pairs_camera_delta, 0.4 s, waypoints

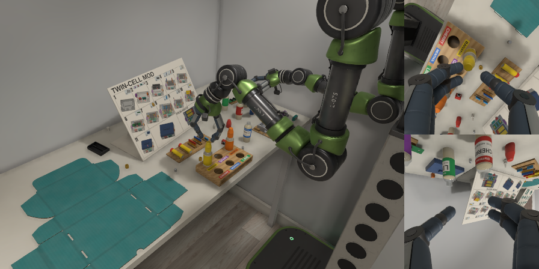R 216 -218 1335, -93 31 21, 2 61 -79, 50, tips 0 -34 145, 12 33 146, -12 33 147. L 18 4 1008, -1 84 54, -97 -14 20, 26, tips 0 22 145, 12 -21 147, -12 -21 146. Base. Camera 1545, 3 -82 -57

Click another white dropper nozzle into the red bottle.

R: position x=-2 y=+39 z=-2 rotation rx=-2.7 ry=-3.8 rz=-4.0 grip=-1 thumb thumb_x=+0 thumb_y=+0 thumb_z=+0 index index_x=+0 index_y=+0 index_z=+0 middle middle_x=+0 middle_y=+0 middle_z=+0 | L: position x=-3 y=-83 z=+129 rotation rx=+0.4 ry=+12.9 rz=+9.4 grip=-1 thumb thumb_x=+0 thumb_y=+0 thumb_z=+0 index index_x=+0 index_y=+0 index_z=+0 middle middle_x=+0 middle_y=+0 middle_z=+0 | base forward=+0 left=+0 turn_left=+0.0
